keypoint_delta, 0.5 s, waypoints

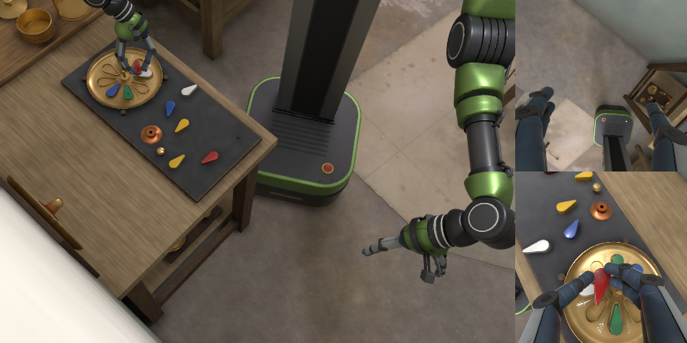R -260 1167 840, 6 85 -52, -91 -17 -37, 17, tips 0 -18 145, 12 13 145, -12 18 147. L 367 972 252, -2 100 -8, -98 0 21, 126, tips 0 75 145, 12 -74 147, -12 -74 147. Base. Camera 1264, 6 91 41, 100 -7 0

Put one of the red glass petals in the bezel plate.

R513505501390498506418502550t500503499i500500500m500494498 L501500500499500499499500499 B500500500
